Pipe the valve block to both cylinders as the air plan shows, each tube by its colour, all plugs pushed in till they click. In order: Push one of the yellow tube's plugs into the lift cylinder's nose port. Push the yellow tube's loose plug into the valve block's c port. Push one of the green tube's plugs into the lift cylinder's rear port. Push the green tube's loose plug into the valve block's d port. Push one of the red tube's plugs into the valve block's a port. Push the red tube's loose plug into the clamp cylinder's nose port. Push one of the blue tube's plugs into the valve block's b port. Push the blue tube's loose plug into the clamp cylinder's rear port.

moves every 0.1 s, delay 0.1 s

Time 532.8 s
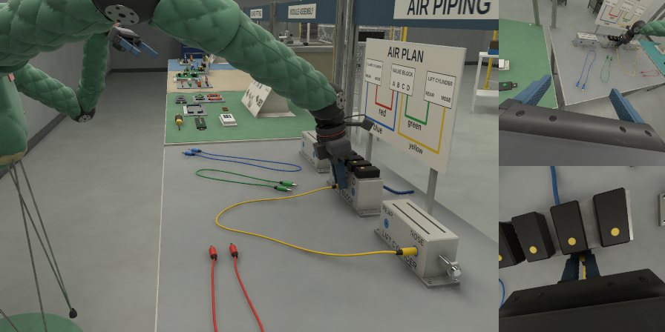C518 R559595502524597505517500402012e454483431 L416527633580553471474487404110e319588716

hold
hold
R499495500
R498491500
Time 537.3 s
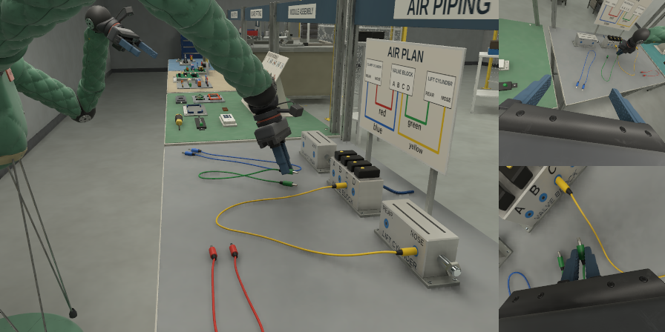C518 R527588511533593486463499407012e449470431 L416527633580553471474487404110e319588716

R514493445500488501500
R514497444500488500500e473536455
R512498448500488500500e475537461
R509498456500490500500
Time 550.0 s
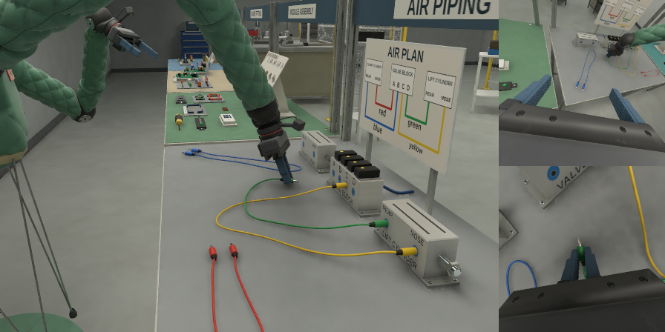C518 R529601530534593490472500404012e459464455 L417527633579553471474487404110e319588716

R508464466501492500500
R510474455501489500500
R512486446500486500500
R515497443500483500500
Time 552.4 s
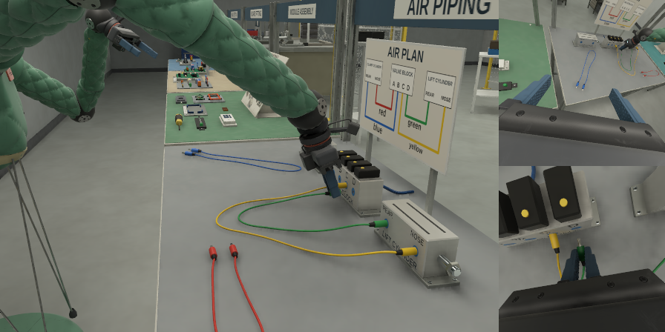C518 R552595490535593507517501401012e445478421 L416527633580553471474487404110e319588716

hold
R499497500
R501498501
R503498501
R504497501
R503497501
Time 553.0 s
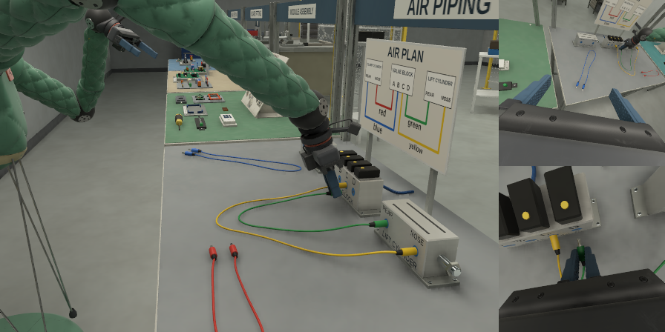C518 R553595490535593506517500401012e446478422 L416527633580553471474487404110e319588716

R503497501
R503498501
R503498501
R504498501
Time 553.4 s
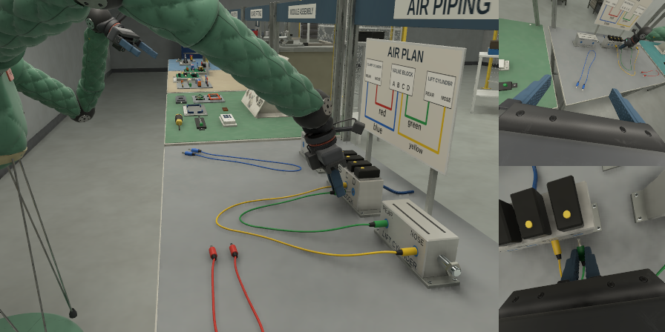C518 R555595491535593506517501401012e447478423 L416527633580553471474487404110e319588716

R504497501
R503497501
R503497501
R504497501500499499500
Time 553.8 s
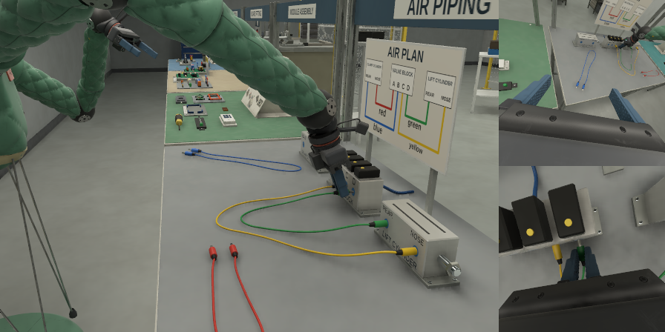C518 R558595491535593506517501401012e448478425 L416527633580553471474487404110e319588716

R505497501
R505497501
R505497501
R506497501
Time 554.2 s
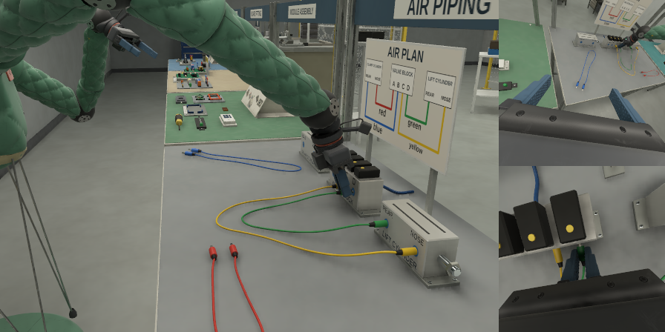C518 R559595491535594507518500402012e449478426 L416527632580553471474487404110e319588716

R506497501
R507497501
R506497501
R506497501
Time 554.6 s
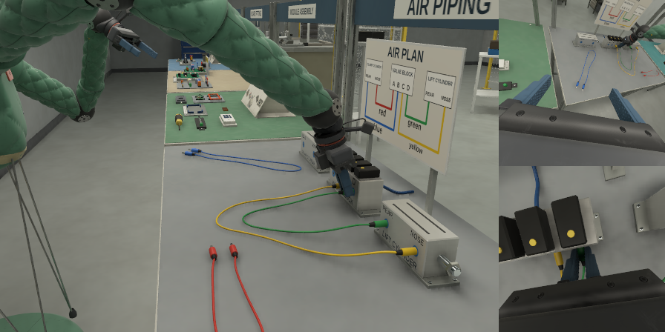C518 R560595492534594507518500402012e450478427 L416527633580553471474487404110e319588716

R508497502
R499498500500500500500
R499498500500500499500
hold
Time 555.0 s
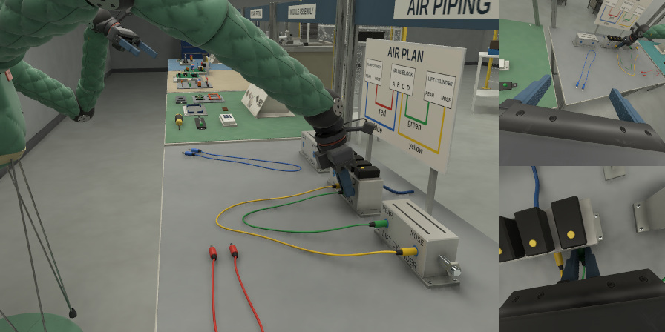C518 R560595492534594506518501402012e450478428 L416527632580553471474487404110e319588716

hold
hold
hold
R499497501500500498500
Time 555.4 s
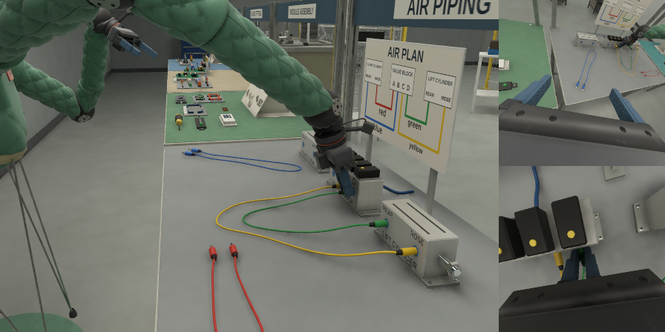C518 R560595492534594506517500402012e450478427 L416527633580553471474487404110e319588716

R498497501
hold
hold
R497497501500500500516
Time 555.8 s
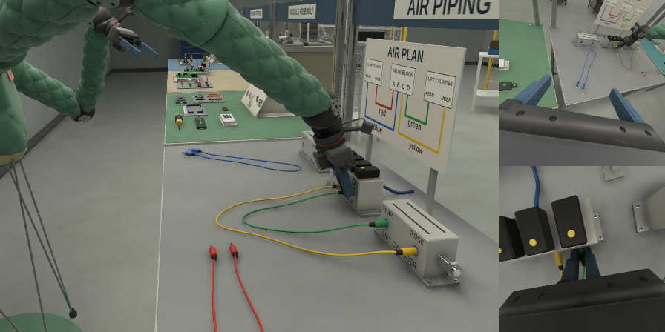C518 R560595492536593506517500401012e450477427 L416527633580553471474487404110e319588716

hold
hold
hold
R498498499
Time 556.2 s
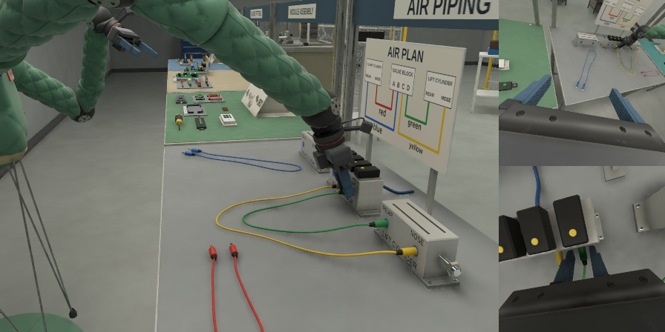C518 R560595492535593506517500401028e450477427 L416527633580553471474487404110e318588716

hold
R498495499
R498491499
R494483497500499500500
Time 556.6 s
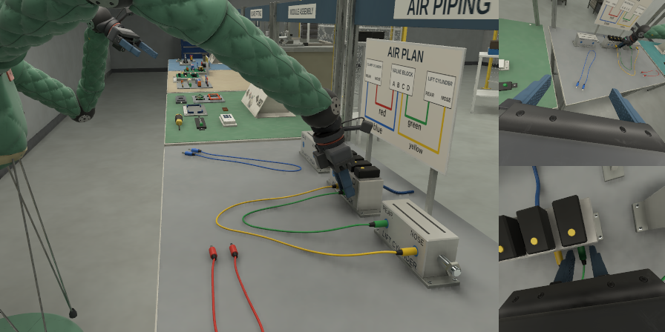C518 R560594492535593506517500401028e449477427 L416527633580553471474487404110e319588716

R488474494498498499500
R480471487495494498500
R472477479490488498500
R467485473487484498500
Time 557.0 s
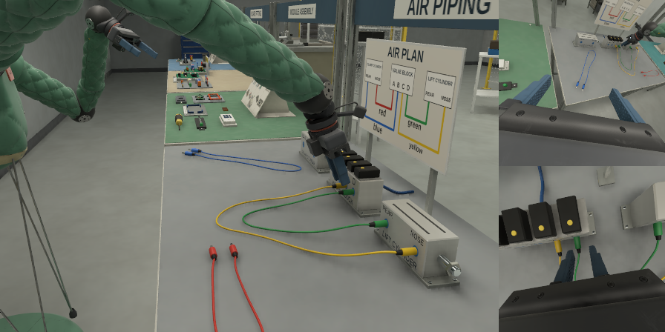C518 R554585487537593504524494403028e444475421 L416527633580553471474487404110e319588716

R468493472486482499500e479507475
R468497471486481500500e479510475
R467499469487479501500e482485490
R465498467488477503500e484455507
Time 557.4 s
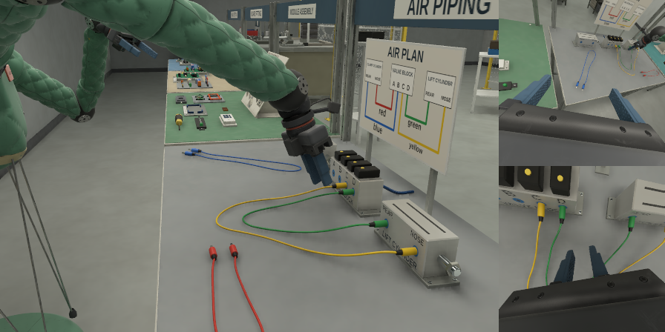C518 R541583476538592496548477416028e432477407 L416527632580553471474487404110e319588716

R463496465489475505500e483457507
R462497465491474507500e478477494
R462498465494473508500e475491485
R464500465497474509500
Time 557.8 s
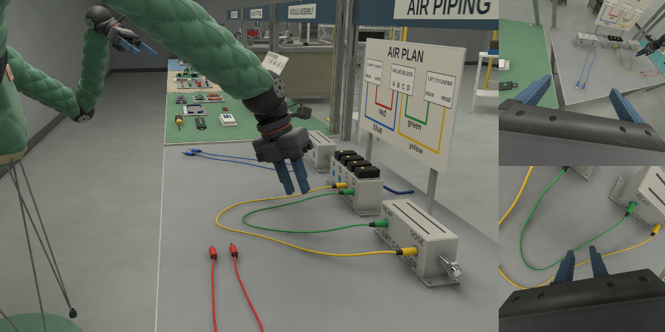C518 R526582461533594496577471443028e421460406 L416527633580553471474487404110e318588716

R465501467501474510500
R465500470503474511500
R466502473506474511500
R467504475508474511500
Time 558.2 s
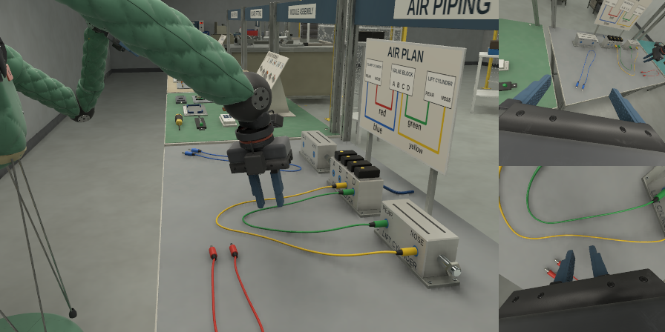C518 R511583447519598508596483477028e407459397 L416527632580553471474487404110e319588716

R468508477511475510500
R470511479513477510500
R473514482513479509500
R481513488510485506500
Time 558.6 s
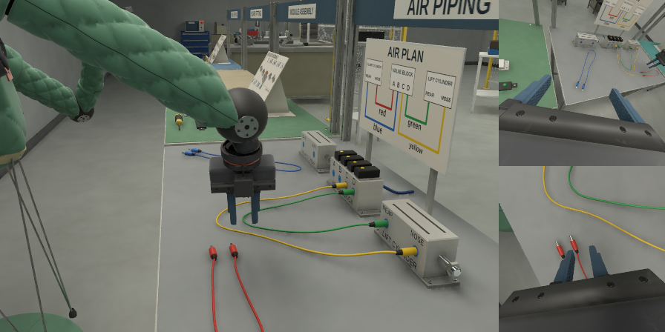C518 R499588438499596528599498510028e397467388 L416527633580553471474487404110e318588716

R490507495506493503500
R495502499503497502500
hold
hold
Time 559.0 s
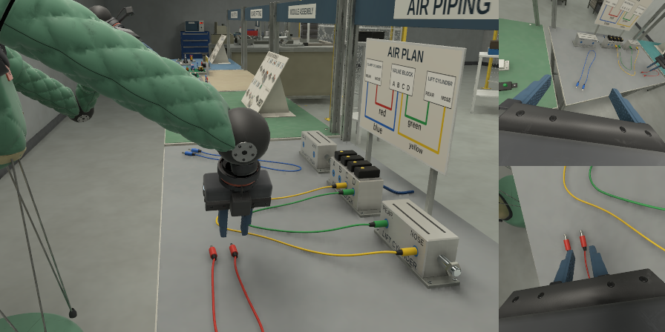C518 R495591435491593535598501521028e395473385 L416527633580553471474487404110e318589716

hold
hold
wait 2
R499499500
hold
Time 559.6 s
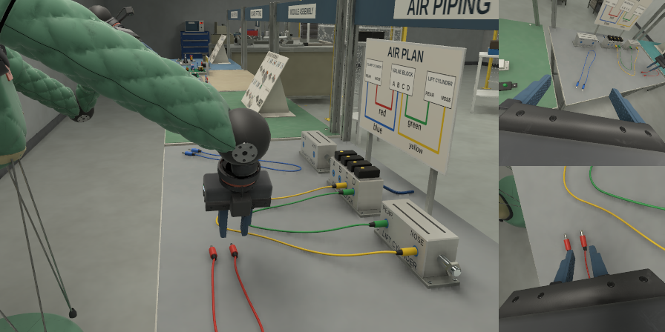C518 R495591435491593535598502520028e396473385 L416527632580553471474487404110e318588716

hold
hold
R499503502499500499500
R499509504
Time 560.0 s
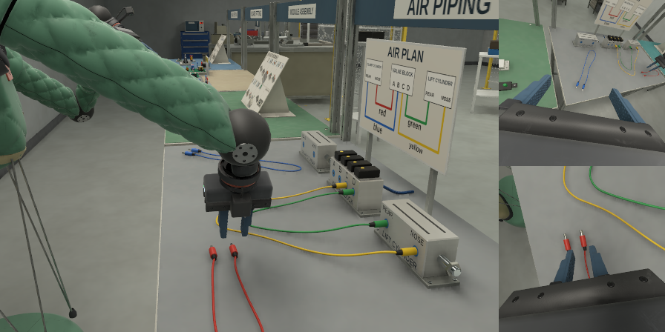C518 R495592435491593535598501520028e396473385 L416527633580553471474487404110e318588716

R499516507500500499500
R499520508500500499500
R498520508
R498516507499500499500
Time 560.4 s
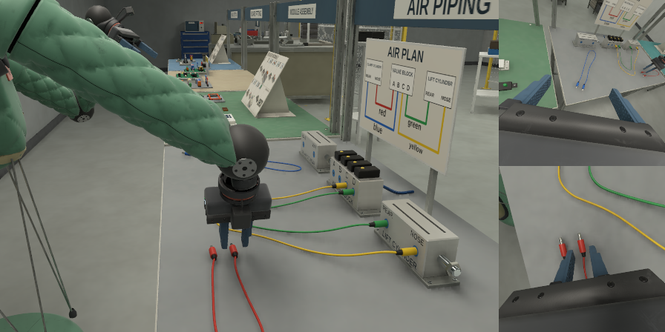C518 R495599438493594534598500520028e399477385 L416527633580553471474487404110e318588716

R498511506
R498505504
hold
hold
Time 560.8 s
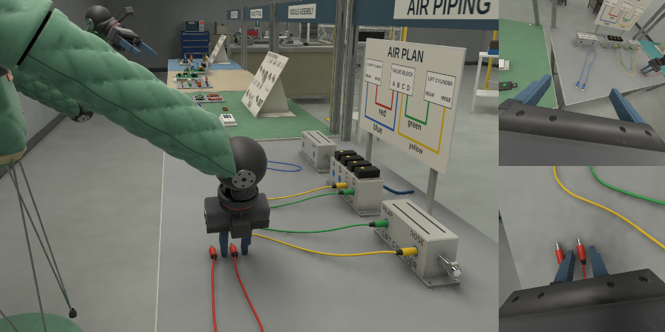C518 R495604440493594533598500520028e401479386 L416527633580553471474487404110e318588716

hold
R499499500501500500472
hold
hold
hold
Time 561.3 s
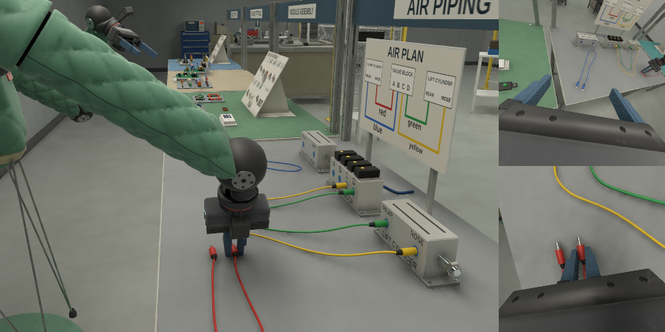C518 R495604440493594534598500520012e401480385 L416527633580553471474487404110e318588716

R499497501
R499492501499500499500
R499485501
R502473506498502499500
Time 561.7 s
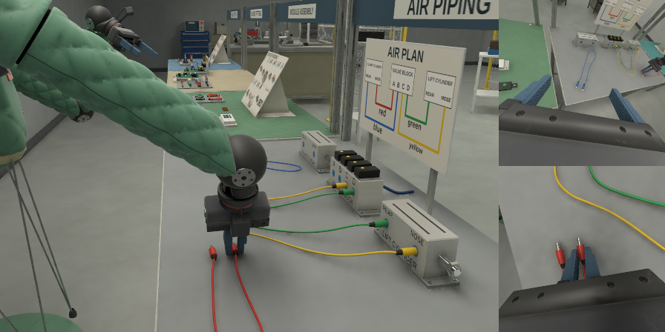C518 R495603440494594533598500520012e401479386 L416527632579553471474487404110e318589716

R506463513497504499500
R512462524493509496500
R517469532490515494500
R520480538489520492500
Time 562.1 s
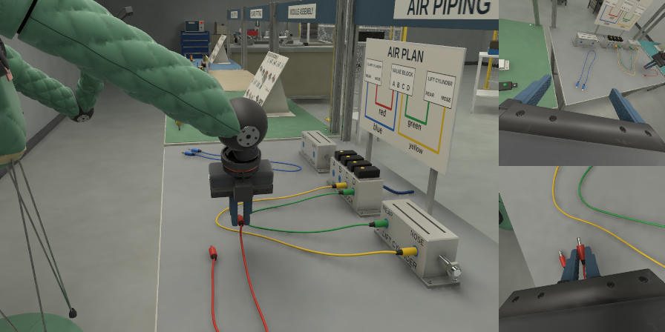C518 R499589447500596526599497511012e399472387 L416527633580553471474487404110e318588716

R520491540490522490500
R520496541492524489500
R520497543494526489500
R519497543496526489500
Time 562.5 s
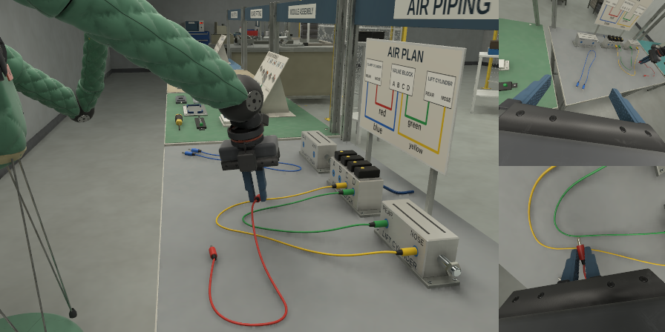C518 R508586464519598510596483479012e408466394 L416527633580553471474487404110e318588716

R516497540498523491500
R514497535500520492500
R513498533501518493500e525544501
R512498529502516494500e523548500
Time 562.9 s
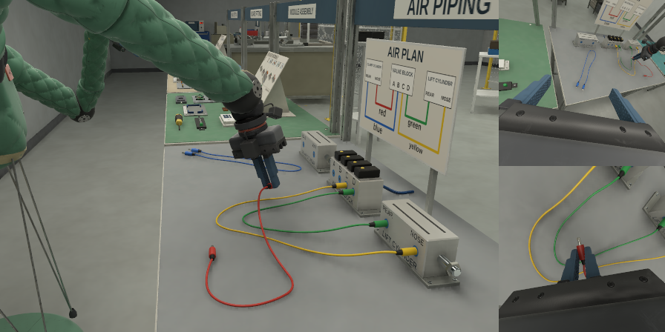C518 R516585481532595498582471450012e420472399 L416527633580553471474487404110e319588716

R510498523503514496500
R509497521504512496500
R508497523504511497500e524491523
R509497525504512497500e529465538
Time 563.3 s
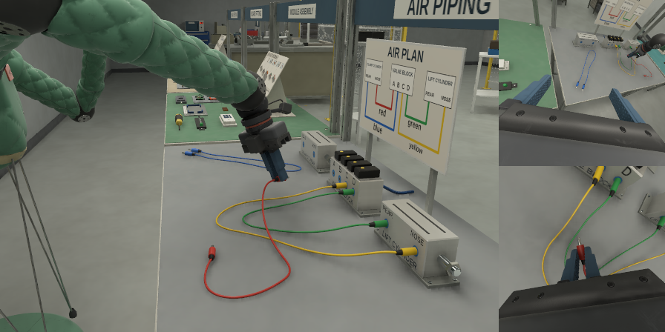C518 R521586491537593496568469434012e427486400 L416527632580553471474487404110e319588716

R514497532507516497500e534460548
R518498538509519497500e536474548
R522502541512521498500e536489546
R526508542515523500500
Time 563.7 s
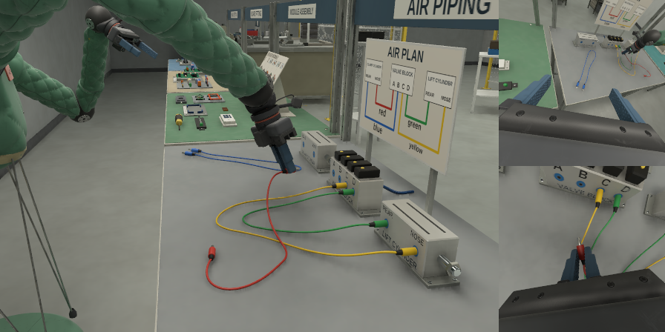C518 R528585505539592495549475416012e439473416 L416527633580553471474487404110e318588716

R527513538516522501500
R525515530514518502500
R520514519511512502500
R515509510507507501500
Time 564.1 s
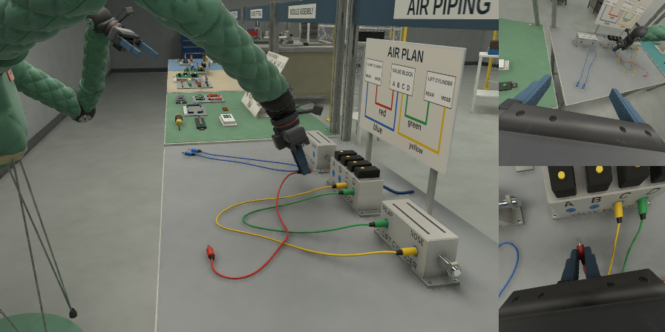C518 R539592520537593503522494403012e451474431 L417527633579553471474487404110e319588716

R512503505504504501500
R509499502
R507498501
R505498501
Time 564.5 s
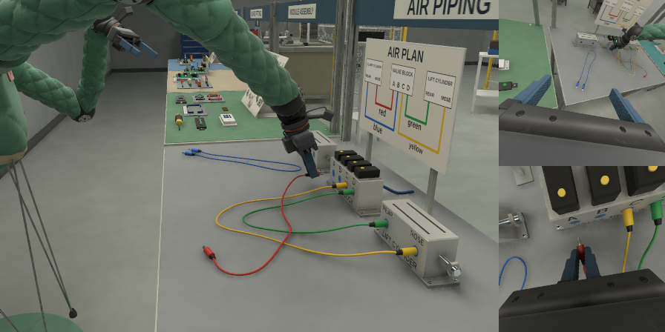C518 R545595522535593506517500401012e455476436 L416527633580553471474487404110e319588716

R503498501
hold
hold
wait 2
R499498500
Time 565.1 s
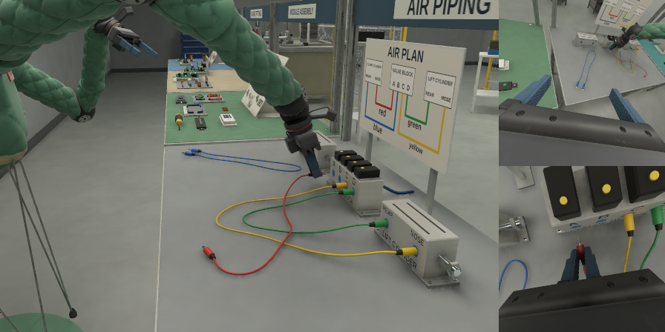C518 R546595523535593506517500401012e456476437 L416527633580553471474487404110e319588716

R501498500500500499500
R503498501
R504498501
R504497501
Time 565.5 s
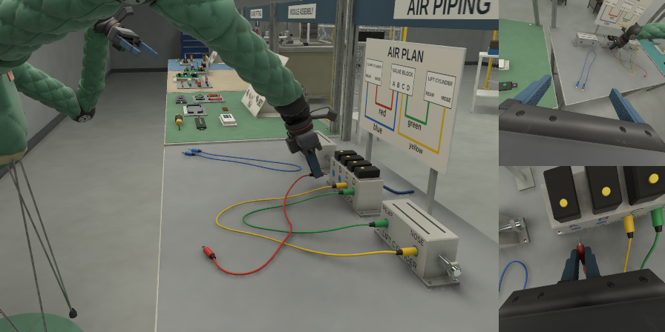C518 R547595523536593506517500401012e456476438 L416527633580553471474487404110e319588716

R503497501
R503498501500500501500
R504498501
R504498501
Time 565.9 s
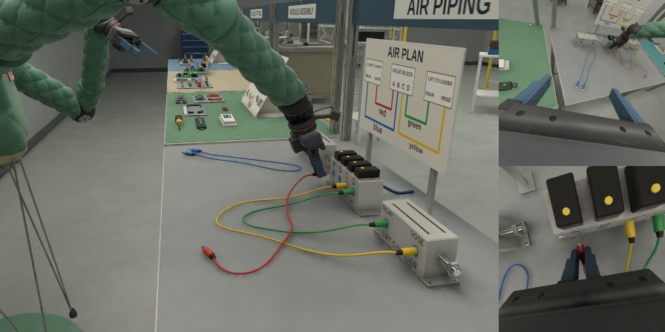C518 R549595523535593506517500401012e457476439 L416527633580553471474487404110e319588716

R503497500
R503497500
R504498501
R504498501
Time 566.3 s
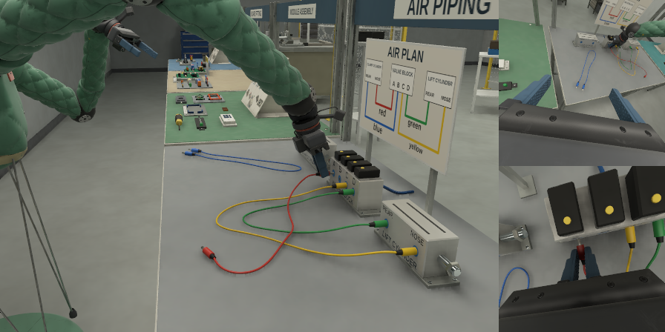C518 R551595523535594506517500402012e458476440 L416527633580553471474487404110e319588716

R504498501
R506498501
R506498501
R506498501
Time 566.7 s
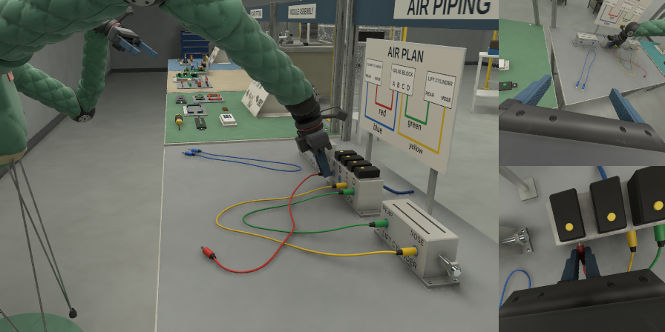C518 R553595524534594506517500402012e458476442 L416527633580553471474487404110e319588716

R507498501
R507498501
R506498501
R507498501
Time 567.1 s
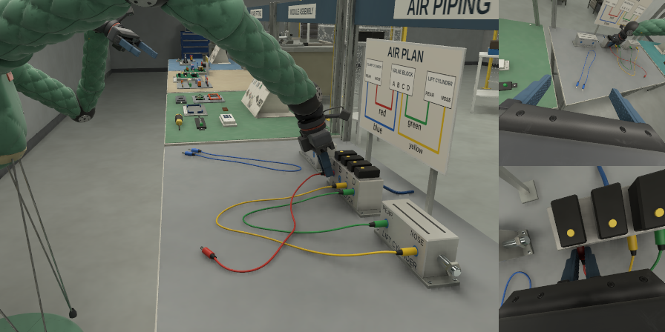C518 R554595524534594506517500402012e459477443 L416527633580553471474487404110e319588716

R508498501
R499498500500500499500
R499498500500500498500
hold
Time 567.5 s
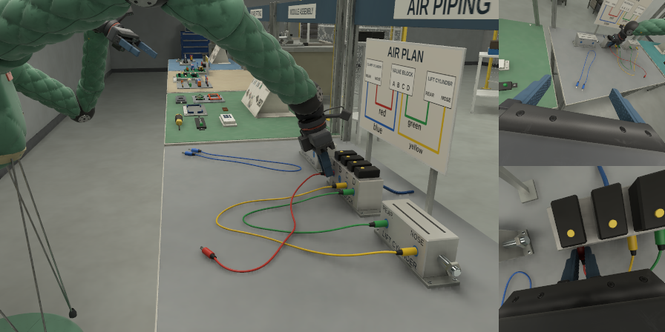C518 R554595524533594506517500402012e459477443 L416527633580553471474487404110e319588716

hold
hold
hold
R499498500500500499500
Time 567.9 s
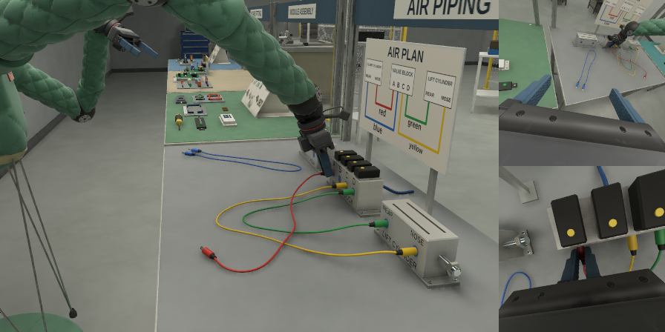C518 R554595524534594506517500401012e459476443 L416527633580553471474487404110e319588716

R498498499
hold
hold
R497498500500500499516
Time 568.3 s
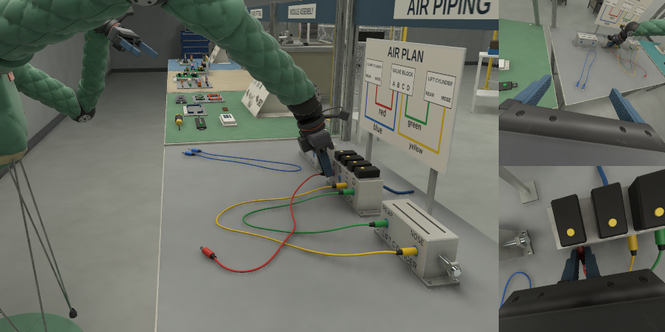C518 R554595524535594506517500402012e459476443 L416527633580553471474487404110e319588716

hold
hold
hold
R499496500
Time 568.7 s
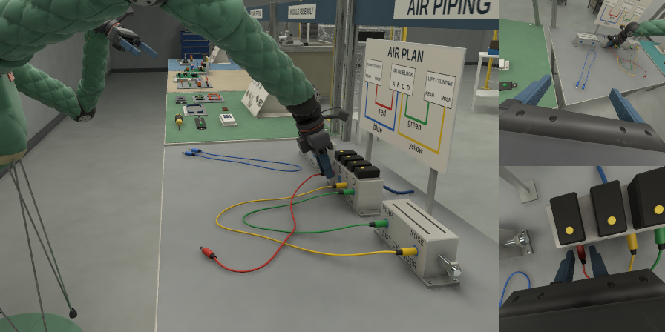C518 R554595524536593506517500402028e458476442 L416527632580553471474487404110e319588716

R499493500
R498488500
R493480496498499500500
R487473490497497499500
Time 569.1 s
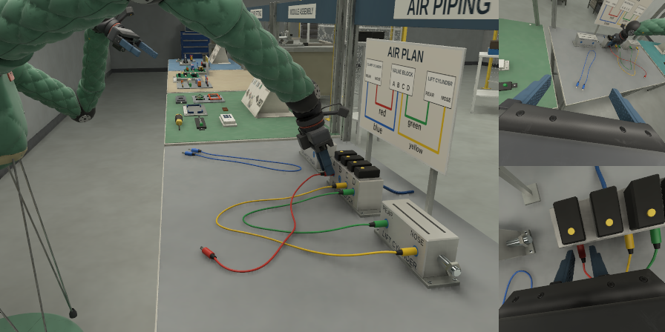C518 R554592524536593506517500402028e458475442 L416527633580553471474487404110e319588716

R479473481494491498500
R473481470490486497500
R468490461486480496500e478502467
R465496454484476497500
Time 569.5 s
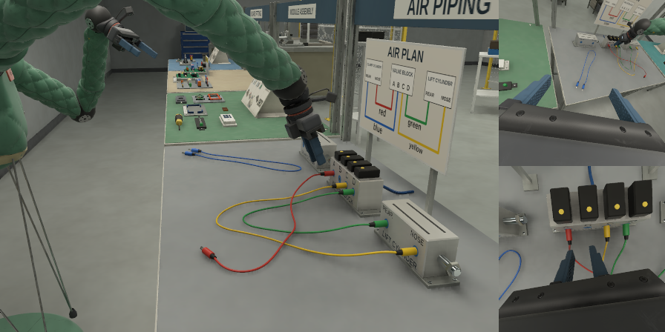C518 R545583514539592501532488406028e450472431 L416527632580553471474487404110e319588716

R467499455484475499500
R471498459486477500500
R474498463488479502500
R475498466489480503500
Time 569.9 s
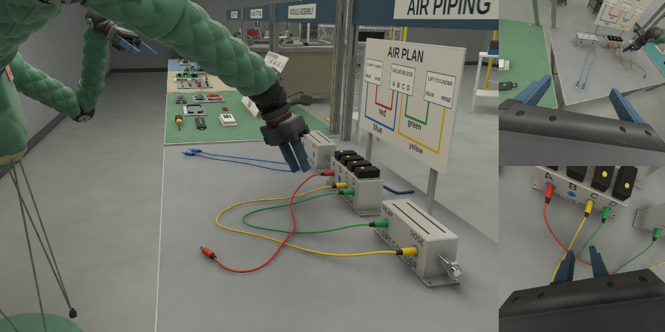C518 R532583496541591496562469428028e437476413 L416527632580553471474487404110e319588716

R478498470491482503500e483492488
R478499470492482504500e486466502
R476498466492480506500e487442516
R470498459492476508500e482446513
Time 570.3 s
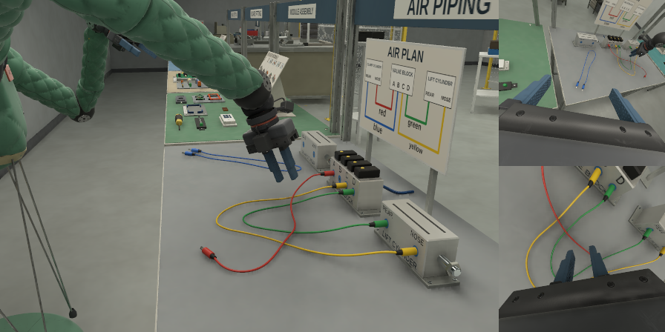C518 R523583483537593496581465452028e426473404 L416527632580553471474487404110e318588716

R467497454494472510500e474466498
R466498454496471511500
R467500455498472512500
R468501458501472513500
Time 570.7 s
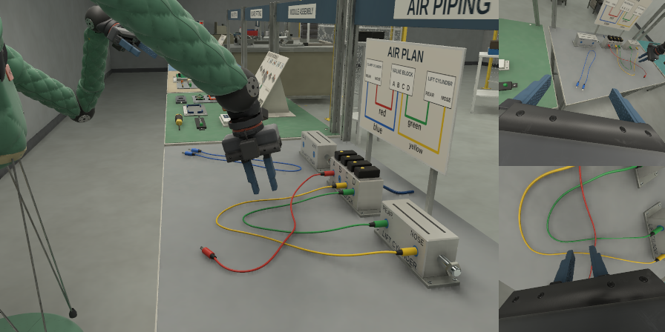C518 R509583464525597501597475491028e414455405 L416527633580553471474487404110e319588716

R470500463503473513500
R469501464505473513500
R468505465508472514500
R469509467510473514500
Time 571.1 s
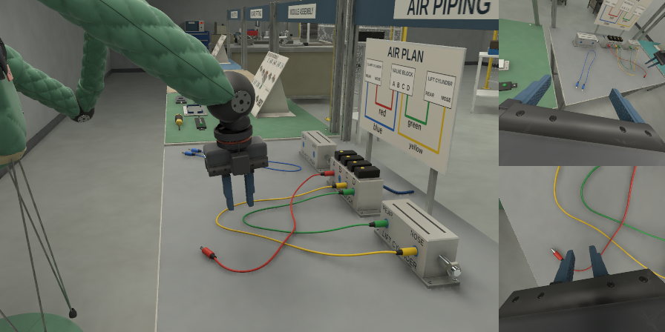C518 R496584447504599512595492529028e400457395 L416527632580553471474487404110e318588716

R473513471511476513500
R479515479510481511500
R486513487508487508500
R492506494504494504500
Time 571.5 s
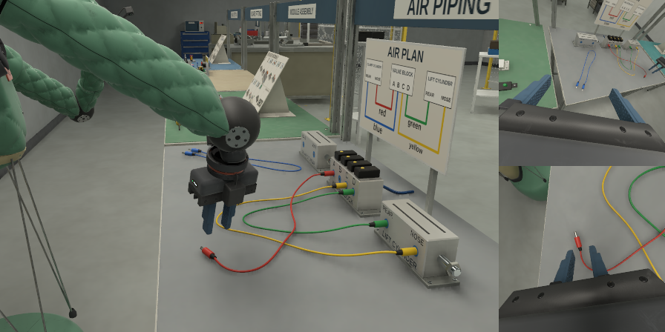C518 R486590435482595525582500558028e395467388 L416527632580553471474487404110e318589716

R496501499501498501500
R497498500500499500500
hold
R499498500
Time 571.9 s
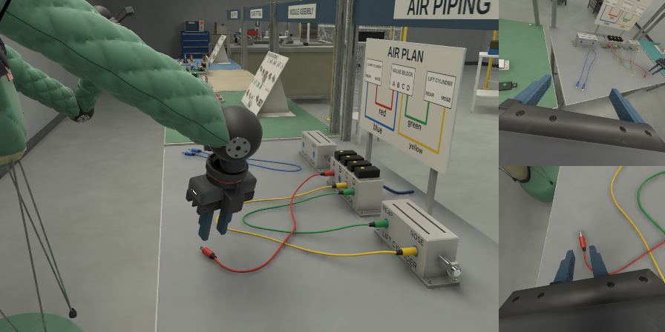C518 R485591434479594527580501560028e396469387 L416527633580553471474487404110e318589716

hold
hold
R499499501
hold
